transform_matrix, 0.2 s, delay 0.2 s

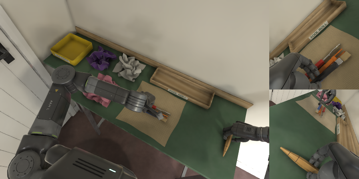R 577 -395 17, 0 0 -100, 6 100 0, 16, tips 15 31 125, 23 62 126, 6 62 126, -10 43 56, -22 41 51. L 496 26 51, -9 1 -100, -99 11 9, 10, tips 16 -33 124, 23 -59 125, 6 -57 126, -10 -43 56, -22 -42 51. Base. Camera 164 -59 775, 47 23 -85, 49 -87 4
right matrix: -0.998 0.057 -0.003 0.577 0.057 0.998 0.000 -0.395 0.003 0.000 -1.000 0.017; gripper: 0.016; thumb: 0.015 0.031 0.125; index: 0.023 0.062 0.126; middle: 0.006 0.062 0.126; ring: -0.010 0.043 0.056; little: -0.022 0.041 0.051
left matrix: -0.115 -0.990 -0.087 0.496 -0.993 0.114 0.015 0.026 -0.005 0.088 -0.996 0.051; gripper: 0.010; thumb: 0.016 -0.033 0.124; index: 0.023 -0.059 0.125; middle: 0.006 -0.057 0.126; ring: -0.010 -0.043 0.056; little: -0.022 -0.042 0.051
base: 0.000 0.000 0.000

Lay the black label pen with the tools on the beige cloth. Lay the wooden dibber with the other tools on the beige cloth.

right matrix: -0.998 0.057 -0.002 0.577 0.057 0.998 0.000 -0.395 0.002 0.000 -1.000 0.017; gripper: 0.001; thumb: 0.016 0.046 0.120; index: 0.023 0.054 0.123; middle: 0.006 0.055 0.123; ring: -0.010 0.043 0.055; little: -0.021 0.041 0.052
left matrix: -0.123 -0.989 -0.083 0.505 -0.992 0.123 0.006 0.000 0.004 0.083 -0.997 0.042; gripper: 0.000; thumb: 0.016 -0.046 0.120; index: 0.023 -0.055 0.123; middle: 0.006 -0.048 0.121
